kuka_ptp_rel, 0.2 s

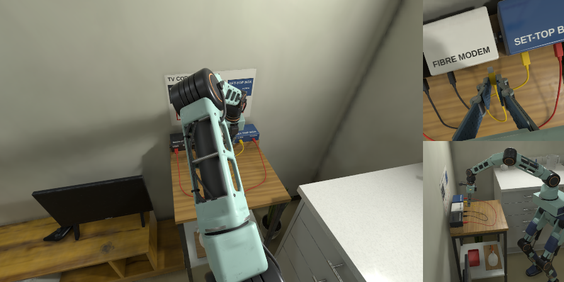R joints 15 54 -38 77 42 52 -41, 554 -379 87, 16 -7 -98, -36 -93 1, 14. Torso joints 348. Base. Camera -8 88 696, 65 -43 -63, -55 -84 0

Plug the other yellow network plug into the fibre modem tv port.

PTP_REL {A1 0.10, A2 0.31, A3 0.05, A4 -0.49, A5 0.01, A6 0.13, A7 0.19}
GRIP(0.0)
